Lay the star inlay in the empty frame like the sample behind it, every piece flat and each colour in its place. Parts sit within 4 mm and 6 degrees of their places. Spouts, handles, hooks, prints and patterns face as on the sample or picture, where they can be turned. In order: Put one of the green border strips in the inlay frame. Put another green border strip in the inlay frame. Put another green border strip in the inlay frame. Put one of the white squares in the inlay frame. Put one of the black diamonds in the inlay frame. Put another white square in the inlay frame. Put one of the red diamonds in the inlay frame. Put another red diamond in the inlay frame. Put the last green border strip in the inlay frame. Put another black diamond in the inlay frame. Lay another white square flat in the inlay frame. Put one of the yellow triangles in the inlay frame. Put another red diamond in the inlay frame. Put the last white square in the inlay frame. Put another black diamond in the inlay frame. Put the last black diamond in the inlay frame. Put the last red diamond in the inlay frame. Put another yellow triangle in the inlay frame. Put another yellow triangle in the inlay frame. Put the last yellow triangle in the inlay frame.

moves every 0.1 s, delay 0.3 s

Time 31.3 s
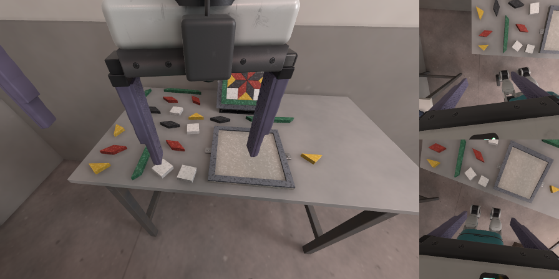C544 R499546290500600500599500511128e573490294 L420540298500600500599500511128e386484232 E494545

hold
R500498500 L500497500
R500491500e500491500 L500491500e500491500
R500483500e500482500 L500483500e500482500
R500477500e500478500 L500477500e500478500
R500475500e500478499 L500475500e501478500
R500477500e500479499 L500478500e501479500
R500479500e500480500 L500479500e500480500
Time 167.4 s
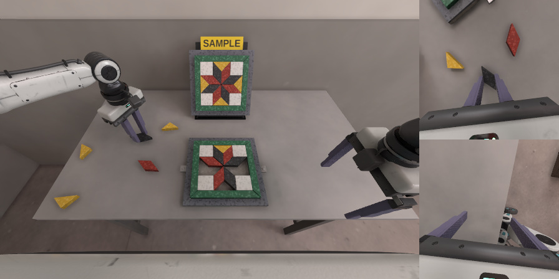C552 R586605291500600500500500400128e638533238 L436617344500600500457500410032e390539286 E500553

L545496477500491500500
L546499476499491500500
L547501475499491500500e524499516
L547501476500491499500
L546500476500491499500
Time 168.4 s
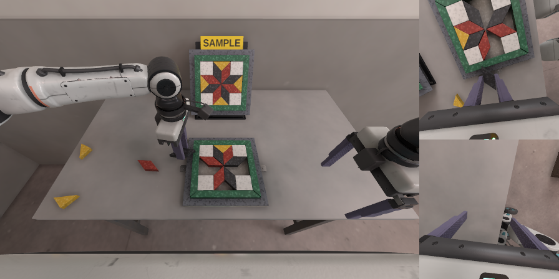C552 R586605291500600500500500400128e638533238 L481611321499600500485500401032e410538299 E500553

L526502487500495500500
L515504492500497500500
L506503497
hold
hold
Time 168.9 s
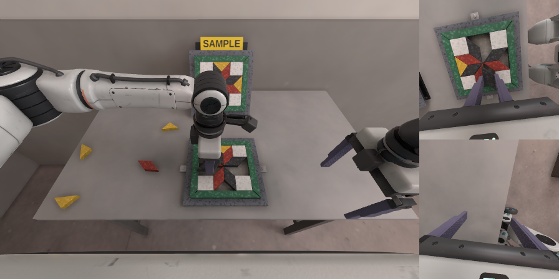C552 R586606291500600500500500400128e638533238 L502612310499600500500500400032e428540304 E500553

hold
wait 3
L497502500
L495503501
L496504501
L499505500
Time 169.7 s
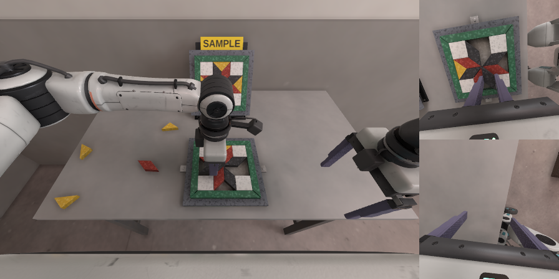C552 R586605291500600500500500400128e638533238 L503613310500600500500500400032e428540304 E500553

L500506500
L500506500
L500506500
L499505499
L499503499
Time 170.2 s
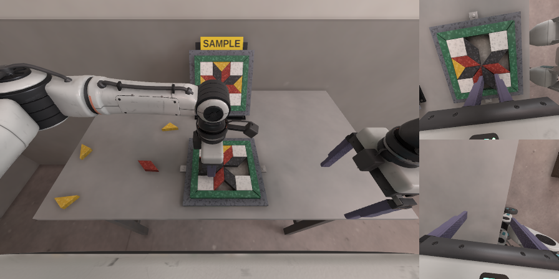C552 R586605291500600500500500400128e638533238 L502616310500600500500500400032e427542304 E500553

L500501500
hold
hold
L500500500500500500510
L500500500500500500508
hold
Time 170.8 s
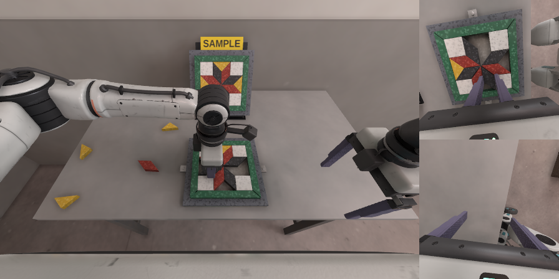C552 R586605291500600500500500400128e638533238 L502618310500600500500500400032e427543304 E500553

hold
L500498500
L500493500
L498488500500500500515
L490490501
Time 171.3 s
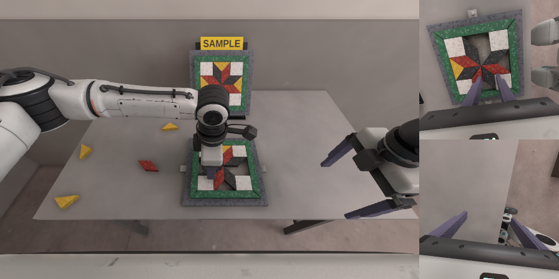C552 R586605291500600500500500400128e638533238 L502618310500600500500500400040e427543304 E500553

L479495503
L466499504500501500500
L457500505500502500500
L451500506e454495483
L449500506500501500500e454495479
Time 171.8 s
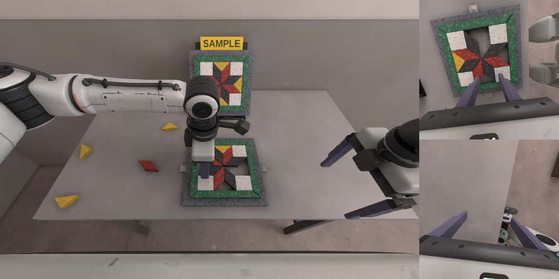C552 R586605291500600500500500400128e638533238 L495613311500600500500500400055e422541303 E500553

L448500506e456495476
L448500506499502501500
L451500506
L456500505500501500500
L466503504
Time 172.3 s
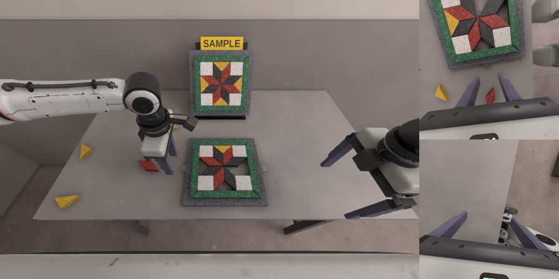C552 R586605291500600500500500400128e638533238 L467613314500600501498501400055e398539292 E500553

L477504503
L488504502
L496502501500500501500
hold
hold
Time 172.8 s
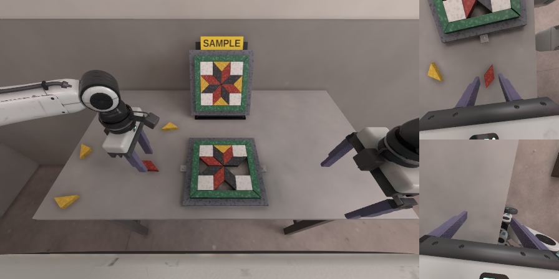C552 R586605291500600500500500400128e638533238 L448614316501600500496500400055e383539280 E500553

hold
L500505500
L499510500
L499513499
L499512499
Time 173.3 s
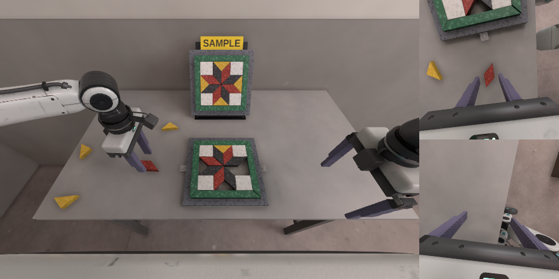C552 R586605291500600500500500400128e638533238 L448615316500600500496500400055e383539279 E500553

L499509500
L500506500
hold
hold
hold
